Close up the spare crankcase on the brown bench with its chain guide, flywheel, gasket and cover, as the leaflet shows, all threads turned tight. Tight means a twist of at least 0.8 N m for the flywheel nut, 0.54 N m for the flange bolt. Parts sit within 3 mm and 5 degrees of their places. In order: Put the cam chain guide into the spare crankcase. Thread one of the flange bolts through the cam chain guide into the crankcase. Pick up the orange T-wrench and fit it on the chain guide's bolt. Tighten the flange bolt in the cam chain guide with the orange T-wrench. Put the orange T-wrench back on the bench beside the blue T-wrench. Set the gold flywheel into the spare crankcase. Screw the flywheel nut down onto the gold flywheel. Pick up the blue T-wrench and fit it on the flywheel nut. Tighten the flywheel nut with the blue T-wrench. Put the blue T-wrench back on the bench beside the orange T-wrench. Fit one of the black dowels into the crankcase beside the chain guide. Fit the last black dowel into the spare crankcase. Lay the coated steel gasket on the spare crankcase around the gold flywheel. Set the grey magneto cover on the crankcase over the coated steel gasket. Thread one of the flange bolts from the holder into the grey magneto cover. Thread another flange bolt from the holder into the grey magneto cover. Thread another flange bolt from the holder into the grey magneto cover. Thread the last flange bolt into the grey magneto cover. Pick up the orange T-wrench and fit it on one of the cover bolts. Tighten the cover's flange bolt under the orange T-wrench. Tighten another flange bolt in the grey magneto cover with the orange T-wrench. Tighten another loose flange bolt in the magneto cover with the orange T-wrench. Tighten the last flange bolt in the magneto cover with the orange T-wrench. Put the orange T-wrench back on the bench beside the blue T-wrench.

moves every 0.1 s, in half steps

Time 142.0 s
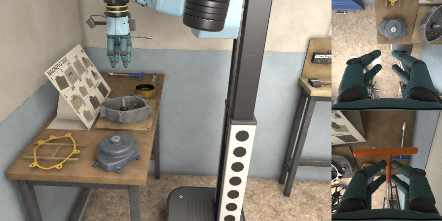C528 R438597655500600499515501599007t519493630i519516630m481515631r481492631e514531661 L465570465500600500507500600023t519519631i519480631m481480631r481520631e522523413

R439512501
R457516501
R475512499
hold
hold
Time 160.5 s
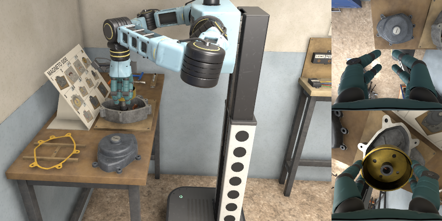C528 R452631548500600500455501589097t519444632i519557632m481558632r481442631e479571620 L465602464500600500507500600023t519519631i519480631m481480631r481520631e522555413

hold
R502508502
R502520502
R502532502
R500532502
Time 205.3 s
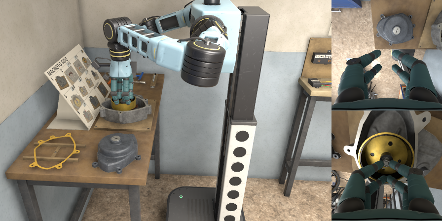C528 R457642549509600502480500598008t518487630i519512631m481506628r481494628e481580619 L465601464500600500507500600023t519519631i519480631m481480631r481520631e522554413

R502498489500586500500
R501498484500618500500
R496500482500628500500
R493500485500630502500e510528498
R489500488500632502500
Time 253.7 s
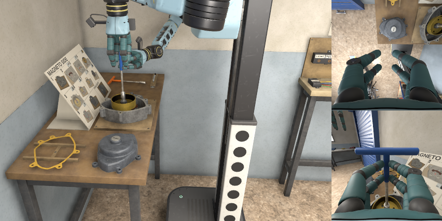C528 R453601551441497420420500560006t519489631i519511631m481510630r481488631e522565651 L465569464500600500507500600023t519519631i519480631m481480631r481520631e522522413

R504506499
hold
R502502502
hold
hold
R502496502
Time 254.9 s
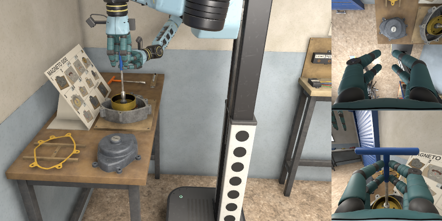C528 R453601551441497420420500560006t519489631i519511631m481510630r481488631e522565651 L465569464500600500507500600023t519519631i519480631m481480631r481520631e522522413

hold
R500500502
R500502502
R502504502
R502504502
hold
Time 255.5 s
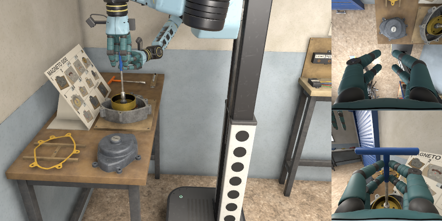C528 R453602551440497420420500560006t519489631i519511631m481510630r481488631e522565651 L465569464500600500507500600023t519519631i519480631m481480631r481520631e522522413

R502502502
hold
hold
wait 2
R502496500500498500500
R502496502500488500500i499475486m499476486r499525486
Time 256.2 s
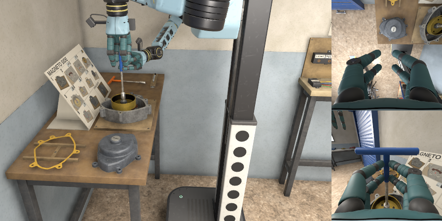C528 R453602551441497420420500559006t519489631i519511631m481510630r481488631e522565651 L465569464500600500507500600023t519519631i519480631m481480631r481520631e522522413

R500498502500480500500t501516493i499475486m499476486r499525486
R499500504500476500500i499475486m499476486r499525486
R498500502500482500500i499475486m499476486r499525486
R502498500500500500500i499475486m499476486r499525486
R506496499498520500500i499475486m499476486r499525486
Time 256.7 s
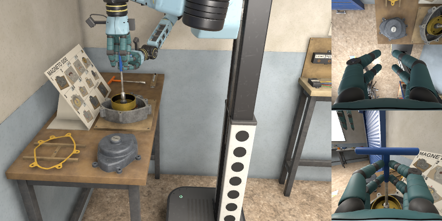C528 R453602551450497413413500550006t519489631i519511631m481510630r481488631e517561651 L465570464501600500507500600023t519519631i519480631m481480631r481520631e522522413

R510496498498534500500
R510498498500538500500e557546488
R508498498500532500500e546538486
R506500499500522500500
R502500502500504500500
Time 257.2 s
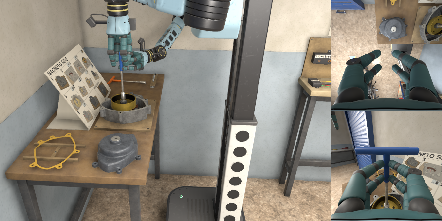C528 R454602551432497426426500568006t519489631i519511631m481510630r481488631e526569649 L466569464500600500507500600023t519519631i519480631m481480631r481520631e522522413

R500500502500488500500
R499500504500480500500
R499500504500480500500
hold
hold
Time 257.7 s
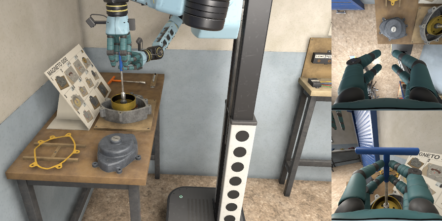C528 R453602551440497420420500560006t520489631i519511631m481510630r481488631e522565650 L465570464500600500507500600023t519519631i519480631m481480631r481520631e522522413

hold
hold
hold
hold
R502494502
R502490502
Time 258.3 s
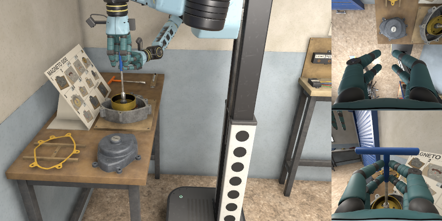C528 R453602551440497420420500560006t520489631i519511631m481510630r481488631e522565651 L465570464500600500507500600023t519519631i519480631m481480631r481520631e521522413

hold
hold
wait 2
R502498500
R500498500
R500500500
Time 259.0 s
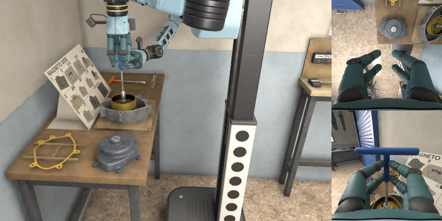C528 R453601551440497420420500560006t520489631i519511631m481510630r481488631e522565651 L465569464500600500507500600023t519519631i519480631m481480631r481520631e522522413

hold
R502504500
R502506500
hold
hold
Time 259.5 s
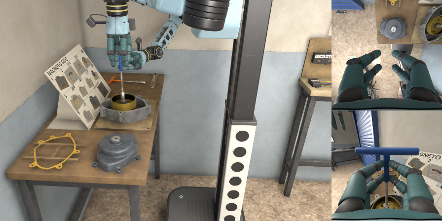C528 R453602551440497420420500560006t520489631i519511631m481510630r481488631e522565650 L465569464500600500507500600023t519519631i519480631m481480631r481520631e522522413

hold
R502498502
R502498502500498500500
R500496502500488500500
R500496502500478500500
R499498504500476500500
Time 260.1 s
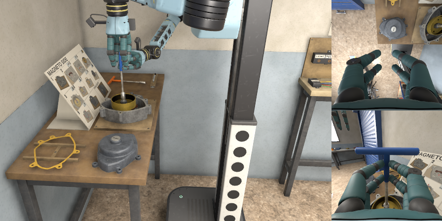C528 R453602551447497416416500553006t520489631i519511631m481510630r481488631e519563651 L465569464500600500507500600023t519519631i519480631m481480631r481520631e522522413

R501498504500482500500
R502498502500500500500
R505496497500520500500
R509498496500534502500
R510498498500538500500
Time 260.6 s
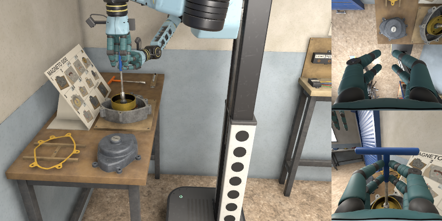C528 R453602550441497420420500560006t520489631i519511631m481510630r481488631e521564651 L465569464500600500507500600023t519519631i519480631m481480631r481520631e522522413

R508500498500532500500
R506500501500522500500
R502500502500504500500
R500498502500488500500
R499498504500480500500
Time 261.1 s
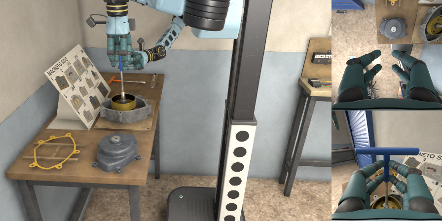C528 R453602550434497425425500566006t520489631i519511631m481510630r481488631e526569649 L465569464500600500507500600023t519519631i519480631m481480631r481520631e521522413

R499498504500480500500
R501500504
hold
hold
hold
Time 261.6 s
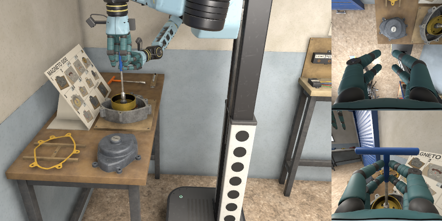C528 R453602551440497420420500560006t520489631i519511631m481510630r481488631e522565651 L465569464500600500507500600023t519519631i519480631m481480631r481520631e522522413

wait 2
R502494500
R502490500
hold
R502492502t499516493
R502496502
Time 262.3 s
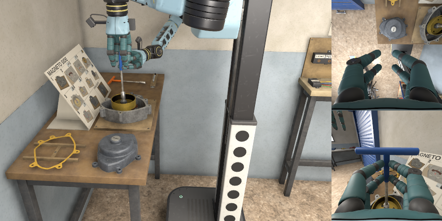C528 R453601551440497420420500560006t519489631i519511631m481510630r481488631e522565651 L465569464500600500507500600023t519519631i519480631m481480631r481520631e522522413

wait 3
R504500501
hold
R504502501
R504504501
R504506499
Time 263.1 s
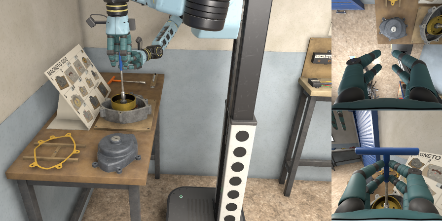C528 R453601551440497420420500560006t519489631i519511631m481510630r481488631e523565651 L465569464500600500507500600023t519519631i519480631m481480631r481520631e522522413

hold
hold
R502500502
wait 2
R502496502
R502490502
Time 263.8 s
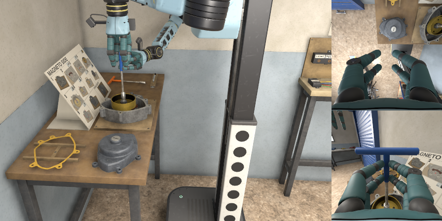C528 R453602551440497420420500560006t519489631i519511631m481510630r481488631e522565651 L465570464500600500507500600023t519519631i519480631m481480631r481520631e522522413

hold
hold
hold
hold
R500498498
R497498497
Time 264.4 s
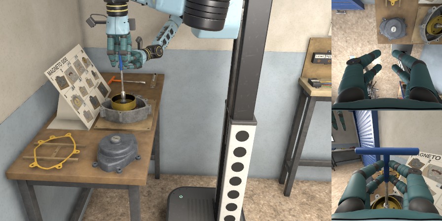C528 R453601551440497420420500560006t519489631i519511631m481510630r481488631e523565651 L465569464500600500507500600023t519519631i519480631m481480631r481520631e522522413

R497500497
R500502498
R502504500
R504504501
R504504501
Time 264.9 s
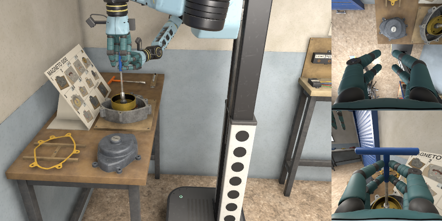C528 R453602550440497420420500560006t519489631i519511631m481510630r481488631e522566650 L465569464500600500507500600023t519519631i519480631m481480631r481520631e522522413

hold
hold
R502496502
R502492502
R502490502
hold
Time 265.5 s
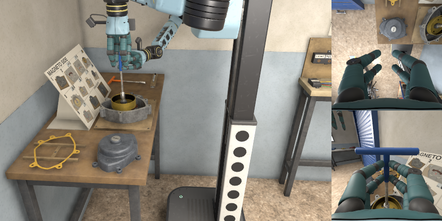C528 R453601550440497420420500560006t519489631i519511631m481510630r481488631e522566650 L465570464500600500507500600023t519519631i519480631m481480631r481520631e522522413

hold
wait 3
R502498502
R503498505
R506498507
R506500507
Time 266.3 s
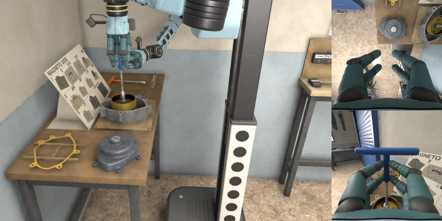C528 R453601551440497420420500560006t519489631i519511631m481510630r481488631e523565651 L465570464500600500507500600023t519519631i519480631m481480631r481520631e522522413

hold
R504502501
R502504502
R502506502
hold
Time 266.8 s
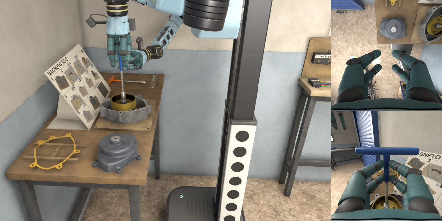C528 R453602551440497420420500560006t519489631i519511631m481510630r481488631e523565651 L465569464500600500507500600023t519519631i519480631m481480631r481520631e522522413

hold
R504500499
Rt500516492i499475486m499477487r499525486
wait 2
R502488502
R502478502
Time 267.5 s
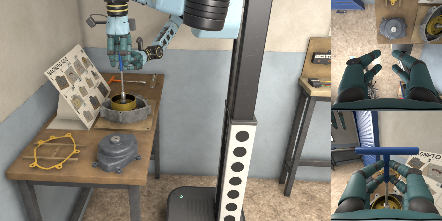C528 R453602551440497420420500560006t519489631i519511631m481511630r481488631e523565651 L465569464500600500507500600023t519519631i519480631m481480631r481520631e522522413

R502468502
R502466502
R498474509
R493480514
R486490521
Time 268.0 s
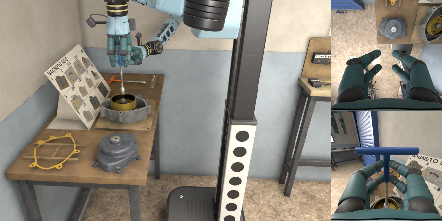C528 R453596552440497420420500560006t519489631i519511631m481511630r481488631e523563653 L465569464500600500507500600023t519519631i519480631m481480631r481520631e522522413

R485494524
R488498519
hold
hold
hold
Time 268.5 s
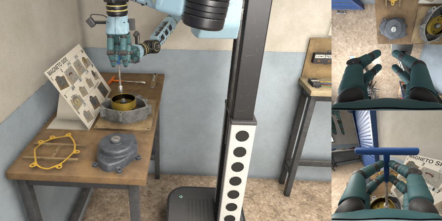C528 R450596555441497420420500560006t519489631i519511631m481511630r481488631e523561654 L465569464500600500507500600023t519519631i519480631m481480631r481520631e522522413

R512502489500500502500
R518508478
R519516475
R515522483
R509520492
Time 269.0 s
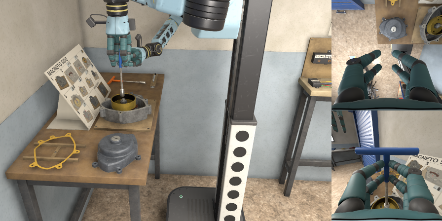C528 R453599551440497420420499560006t519489631i519511631m481511630r481488631e523564652 L465569464500600500507500600023t519519631i519480631m481480631r481520631e522522413

R505516497
hold
R502504502
hold
R502498502
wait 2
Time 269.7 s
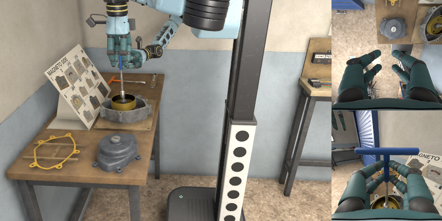C528 R453601551441497420420499559006t519489631i519511631m481511630r481488631e523565651 L465569464500600500507500600023t519519631i519480631m481480631r481520631e522522413

R502500502
R500502502
R500502502
R500502502
R502504502
R504506501
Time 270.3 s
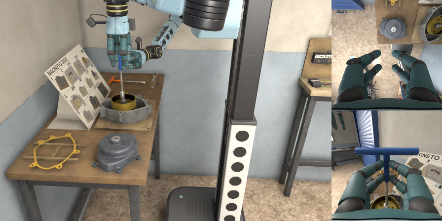C528 R452601552441497420420499560006t519489631i519511631m481511630r481488631e522565651 L465569464500600500507500600023t519519631i519480631m481480631r481520631e522522413

R504506501
hold
hold
hold
R502502502
R502498502
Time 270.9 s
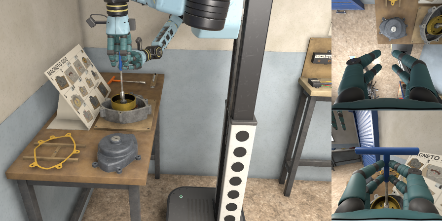C528 R453601552441496420420499560006t519489631i519511631m481510630r481488631e522565651 L465569464500600500507500600023t519519631i519480631m481480631r481520631e521522413

R500496502500490500500
R498496502500480500500
R498498502500476500500
R500498502500482500500
R502498502500500500500
